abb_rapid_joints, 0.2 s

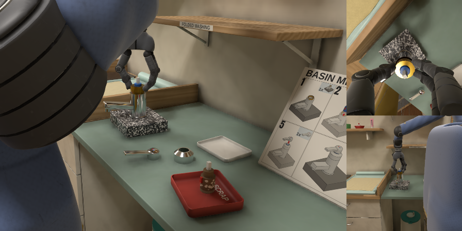R joints 125 -10 -113 93 -59 34 -109, 632 294 156, -2 -2 -100, 56 -83 0, 39, tips 0 -31 176, 15 27 177, -15 32 177. Torso joints 641. Camera -50 -581 439, 66 67 -34, 72 -69 3
MoveAbsJ [125.1,-10.2,-113.4,92.5,-59.0,34.3,-109.5], vmax, fine, tool0;
g_MoveTo 38.6;
Set_thumb [0.0,-31.2,175.8];
Set_index [15.2,27.5,177.2];
Set_middle [-15.2,32.4,177.3];
Set_torso [641.4];

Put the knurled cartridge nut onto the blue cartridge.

MoveAbsJ [121.8,-8.8,-109.7,91.9,-64.3,31.4,-84.8], vmax, fine, tool0;
g_MoveTo 24.0;
Set_thumb [0.0,-6.1,166.8];
Set_index [15.2,11.8,171.5];
Set_middle [-15.2,11.3,172.2];
